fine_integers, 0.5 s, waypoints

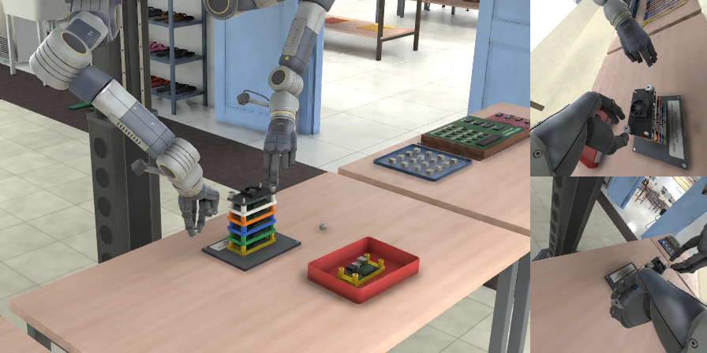R 387 -191 918, 0 0 -100, -46 89 0, 9, tips 15 34 124, 24 58 125, 6 58 125, -10 43 56, -22 42 51. L 408 47 981, 1 -1 -100, -59 80 -1, 24, tips 15 -28 124, 24 -67 126, 6 -66 125, -10 -40 66, -22 -39 59. Base. Camera 1613 -1261 1686, -64 68 -37, 72 69 1
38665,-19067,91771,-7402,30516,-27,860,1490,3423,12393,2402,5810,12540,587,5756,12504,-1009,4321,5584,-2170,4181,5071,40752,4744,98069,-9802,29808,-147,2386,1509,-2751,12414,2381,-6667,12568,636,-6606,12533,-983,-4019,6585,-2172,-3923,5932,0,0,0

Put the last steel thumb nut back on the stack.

38667,-19119,91785,-7400,30515,-12,0,1716,4623,12017,2197,5083,12269,613,5228,12275,-1004,4283,5578,-2104,4157,5096,40809,5613,99494,-18380,25453,-59,2387,1515,-2828,12484,2379,-6672,12566,647,-6641,12523,-984,-4019,6561,-2153,-3923,5935,13,0,0
